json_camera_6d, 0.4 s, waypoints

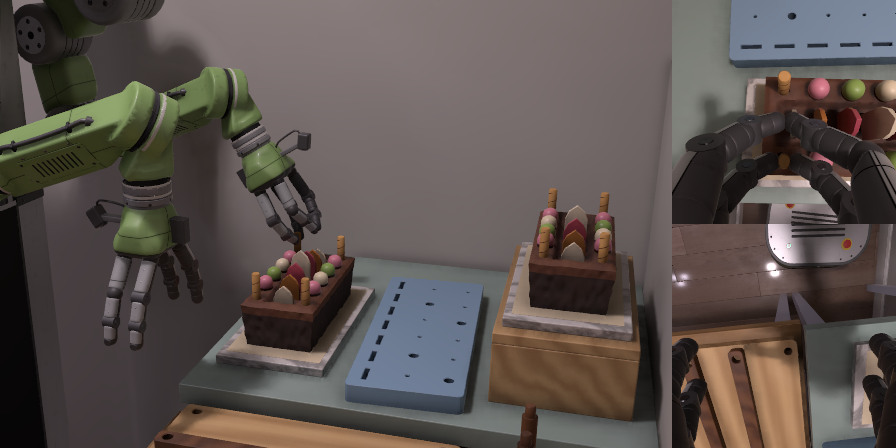R -232 115 1127, 0 95 32, 36 -30 89, 126, tips 18 -74 147, 18 74 147, -18 74 147, -18 -74 147. L -51 8 1411, 51 85 13, -28 31 -91, 0, tips 18 7 146, 18 -6 146, -18 -11 146, -18 12 146. Base. Camera 587, 0 -95 -32
{"right": {"position": [-0.232, 0.115, 1.127], "rotation": [-0.935, -0.115, 0.337, 0.356, -0.299, 0.885], "gripper": 0.126, "thumb": [0.018, -0.074, 0.147], "index": [0.018, 0.074, 0.147], "middle": [-0.018, 0.074, 0.147], "ring": [-0.018, -0.074, 0.147]}, "left": {"position": [-0.051, 0.008, 1.411], "rotation": [0.815, -0.428, -0.391, -0.277, 0.305, -0.911], "gripper": 0.000, "thumb": [0.018, 0.007, 0.146], "index": [0.018, -0.006, 0.146], "middle": [-0.018, -0.011, 0.146], "ring": [-0.018, 0.012, 0.146]}, "base": [0.000, 0.000, 0.000]}

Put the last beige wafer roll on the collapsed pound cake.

{"right": {"position": [-0.231, 0.115, 1.127], "rotation": [-0.935, -0.116, 0.336, 0.356, -0.300, 0.885], "gripper": 0.126, "thumb": [0.018, -0.074, 0.147], "index": [0.018, 0.074, 0.147], "middle": [-0.018, 0.074, 0.147], "ring": [-0.018, -0.074, 0.147]}, "left": {"position": [-0.052, 0.009, 1.412], "rotation": [0.815, -0.427, -0.392, -0.278, 0.305, -0.911], "gripper": 0.012, "thumb": [0.018, 0.016, 0.147], "index": [0.018, -0.015, 0.147], "middle": [-0.018, -0.016, 0.146], "ring": [-0.018, 0.016, 0.146]}, "base": [0.000, 0.000, 0.000]}
